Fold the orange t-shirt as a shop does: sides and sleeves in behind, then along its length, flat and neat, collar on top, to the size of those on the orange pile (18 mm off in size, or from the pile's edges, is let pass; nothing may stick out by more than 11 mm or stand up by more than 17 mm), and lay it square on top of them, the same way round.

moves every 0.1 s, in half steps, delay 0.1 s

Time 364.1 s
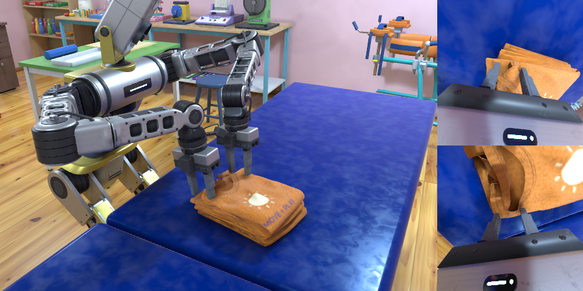C525 R491638466514599497580487442042e423581429 L516638497508599488580487441042e524565572

R502514499 L500514500
L502506499
hold
hold
L500502500
Le497492500
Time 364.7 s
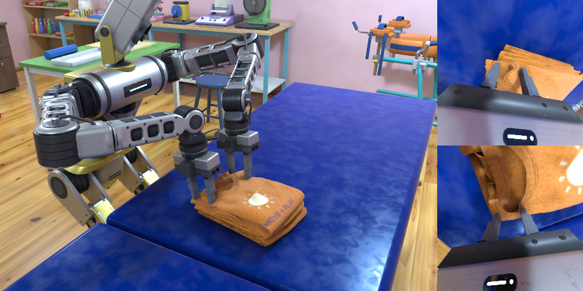C525 R491640466514599496580486442042e423582429 L516640496508599488580487441042e525566571

hold
R500500500500500500497 L502500499499500498497
R502500499500500500508 L503500498500500500496
R503500498500500500497 L503500498500500500497
R505500497 L505500497
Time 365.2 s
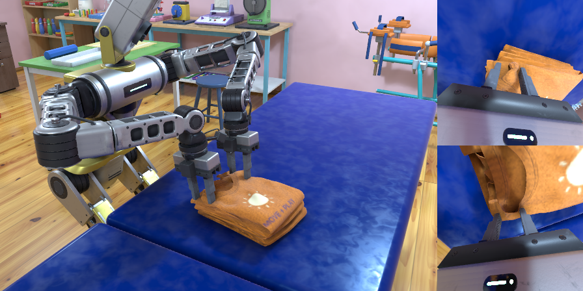C525 R492640466514599496580486442040e423582429 L516640496508599488580486441036e524565571

R505500497500500500497 L505500497500500500497
R505500497 L505500497
R505500497500500500497 L505500497500500500497
R505500497 L505500497
R505500497500500500497 L505500497500500500497
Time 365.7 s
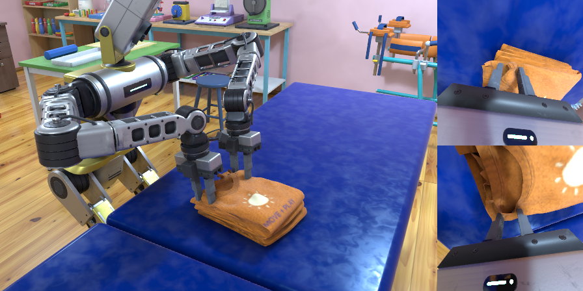C525 R493640465514599496580486442030e424582429 L517640495508599488580486441031e524566570

R505500497 L507500495
R505500497500500500497 L505500497500500500497
R505500497 L505500497
R503500498500502500497 L503498498500500500497
hold
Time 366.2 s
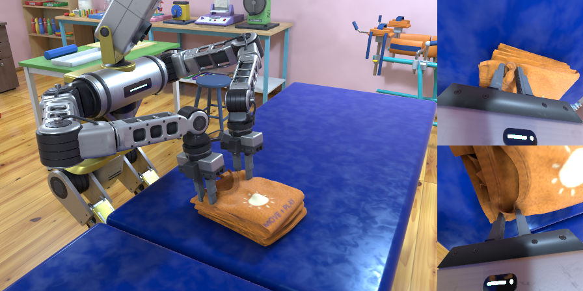C525 R494640464514599496580486442021e425582429 L519640494508599488580486441021e524566570

R500500500500500500497 L500500500500500500497
hold
R500500500500500500497 L500500500500500500497
hold
R500498500499500498496 L500498500499500498496
